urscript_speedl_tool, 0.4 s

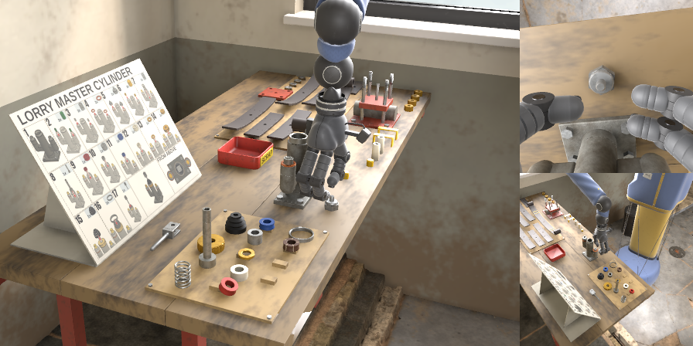R 150 595 1226, 0 100 2, -53 2 -85, 41, tips 0 -32 158, 15 31 160, -15 31 160. Base. Camera 629, 1 41 91, 100 -2 0

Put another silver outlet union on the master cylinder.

speedl(in_tool([0.021, -0.007, 0.036, 0.00, 0.00, 0.00]), a=5)
rq_move(187)
set_thumb([0.000, 0.000, 0.000])
set_index([0.000, 0.000, 0.000])
set_middle([0.000, 0.000, 0.000])
set_base([0.000, 0.000, 0.000])
